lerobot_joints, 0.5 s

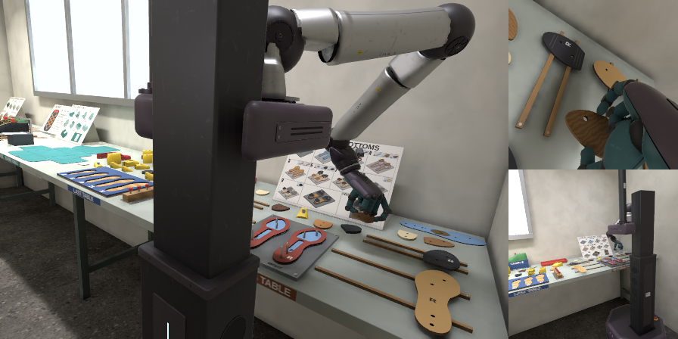R joints 42 81 44 110 74 -80 -9, 408 -120 84, 0 0 -100, -15 -99 0, 30, tips 16 16 107, 16 78 109, 6 45 63, -10 43 55, -22 42 51. Torso joints 852. Base. Camera -387 -321 378, 78 59 -23, 62 -78 7
{"j1.pos": 41.8, "j2.pos": 80.9, "j3.pos": 44.1, "j4.pos": 110.4, "j5.pos": 73.7, "j6.pos": -80.4, "j7.pos": -8.9, "grip.pos": 32, "thumb_x.pos": 15.6, "thumb_y.pos": 16.4, "thumb_z.pos": 107.3, "index_x.pos": 15.7, "index_y.pos": 78.0, "index_z.pos": 108.7, "middle_x.pos": 6.2, "middle_y.pos": 45.5, "middle_z.pos": 62.6, "ring_x.pos": -9.9, "ring_y.pos": 42.8, "ring_z.pos": 55.5, "little_x.pos": -21.7, "little_y.pos": 41.6, "little_z.pos": 50.5, "t1.pos": 852.1, "forward.pos": 0.0, "left.pos": 0.0, "turn_left.pos": 0.0}

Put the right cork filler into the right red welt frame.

{"j1.pos": 29.8, "j2.pos": 87.8, "j3.pos": 46.8, "j4.pos": 117.8, "j5.pos": 76.7, "j6.pos": -87.8, "j7.pos": 10.6, "grip.pos": 16, "thumb_x.pos": 16.6, "thumb_y.pos": 19.4, "thumb_z.pos": 107.3, "index_x.pos": 16.0, "index_y.pos": 72.5, "index_z.pos": 107.3, "middle_x.pos": 6.2, "middle_y.pos": 45.5, "middle_z.pos": 62.6, "ring_x.pos": -10.0, "ring_y.pos": 43.0, "ring_z.pos": 55.1, "little_x.pos": -21.3, "little_y.pos": 41.6, "little_z.pos": 50.5, "t1.pos": 851.7, "forward.pos": -0.1, "left.pos": 0.0, "turn_left.pos": 0.0}
